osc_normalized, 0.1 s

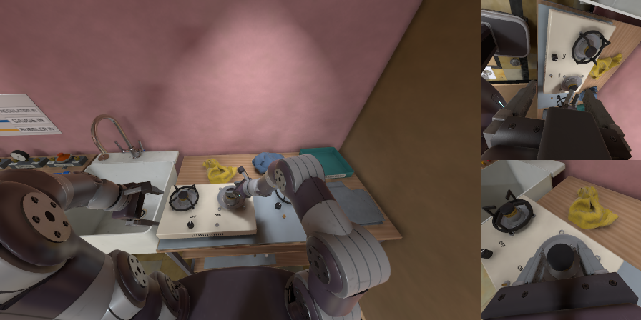R 505 10 164, 48 57 -67, 77 -64 0, 62. L 320 268 331, 30 -32 -90, 95 3 30, 94. Base. Camera 24 -3 823, 72 -4 -69, -5 -100 0

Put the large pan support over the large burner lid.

[0.012, -0.153, 0.043, -0.001, 0.013, -0.001, -0.18, -0.003, 0.001, 0.001, 0.000, 0.000, 0.000, -1.00, 0.000, 0.000, 0.000]
